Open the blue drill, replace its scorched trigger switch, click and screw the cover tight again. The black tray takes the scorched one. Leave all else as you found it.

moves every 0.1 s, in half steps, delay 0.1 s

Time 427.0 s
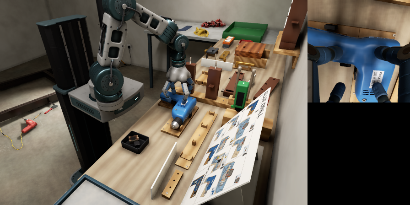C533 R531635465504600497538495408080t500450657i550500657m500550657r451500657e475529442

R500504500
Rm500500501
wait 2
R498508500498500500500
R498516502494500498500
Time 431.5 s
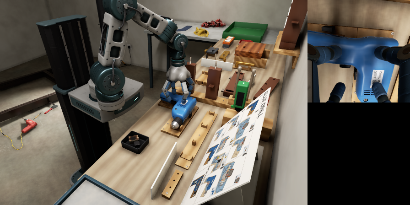C533 R532635465505600493533492406084t500448658i550500657m500550658r451500657e475529443

R513470489t500514497i481500496m500479495r519500496
R535466466t500522494i469500490m500467490r531500490
R554472444t500497501i507500501m500506501r493500501
R565482431
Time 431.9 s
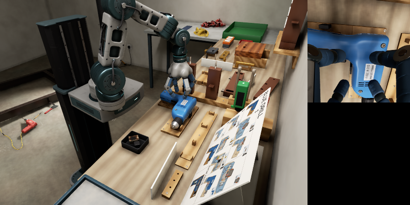C533 R536629461506600492533491406045t500464654i528500652m500528652r472500652e476528441

R563492434
R554496448
R533496464
R513498483
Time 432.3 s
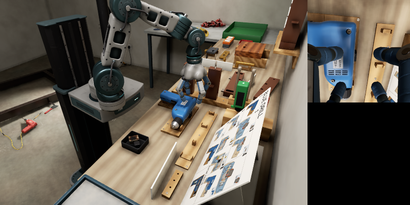C533 R548627448505600493533491406079t500451658i549500657m500548657r452500657e482530439

hold
hold
B499500500
B490500500
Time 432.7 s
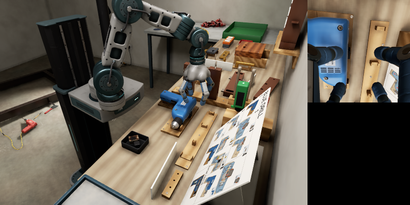C533 R549627447506600492533491406079t500451658i549500657m500549658r451500657e482530439

B475500500
B462500501
B458500501
B465500501
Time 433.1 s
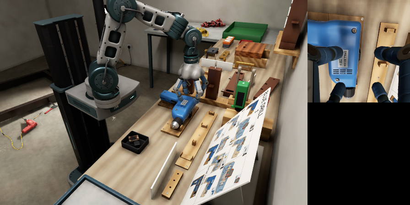C533 R541627453506600492533491406079t500451658i549500657m500549658r451500657e474530445

B479500501
hold
hold
hold
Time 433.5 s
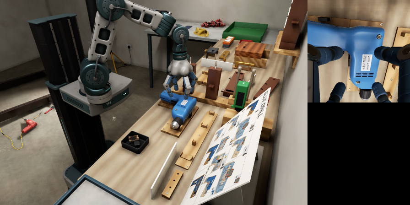C533 R533627460506600492533491406079t500451658i549500657m500549658r451500657e466530451

hold
hold
hold
Ri501500500m500501500r499500500
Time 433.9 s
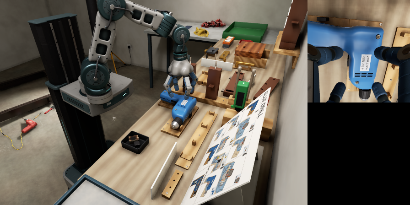C533 R533627460506600492533491406079t500451658i549500657m500549658r451500657e466530451

Rt500493502i512500502m500507502r488500502
Rt500479503i535500502m500521503r465500502
Rt500466502i560500490m500535502r440500490
Rt500467498i558500482m500537498r442500482
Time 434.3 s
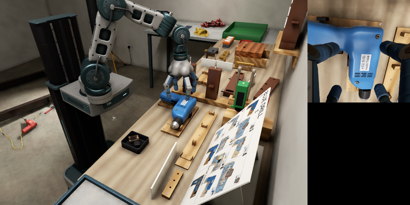C533 R533627459506600492533491406119t500430661i581500660m500568661r419500660e466530451

Rt500477496i536500484r463500484
Ri517500489r482500489
Ri509500493r490500492
Ri507500495r493500494
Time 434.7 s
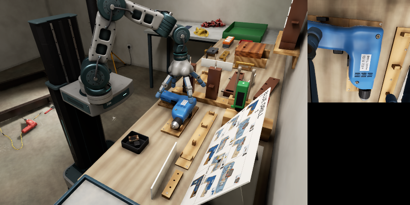C533 R533627459506600492533491406160t500407657i618500643m500592658r380500642e466530451

R500500500500498500500t500506500i506500495m500495500
R502504496500484502500t500513500m500488500
R505508492502466506500t500512500
R507510486501452508500t500512500m500490499
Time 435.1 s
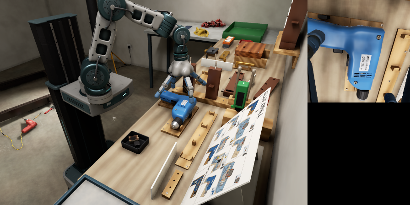C533 R534627459505600493544492411145t500419658i624500638m500583658r376500638e468530451

R507512484503446508500t500512500m500490499
R507512486503444508500t500512500m500489500
R507514486503446508500t500512500m500488500
R507512488504452506500t500512500m500488500
